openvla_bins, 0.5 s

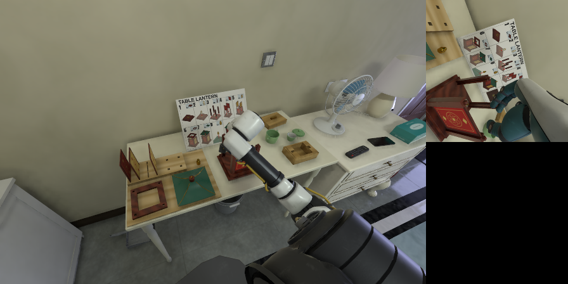R 119 -14 727, 42 44 79, -54 -58 61, 20, tips 15 29 124, 24 64 125, 7 64 125, -10 40 66, -21 39 60. Base. Head -34 43. Camera 753, 0 -73 -69

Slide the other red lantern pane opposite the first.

81 146 113 126 103 107 53 128 128 128 128 128 128 128 128 128 128 128 128 128 128 128 128 128 128 128 128
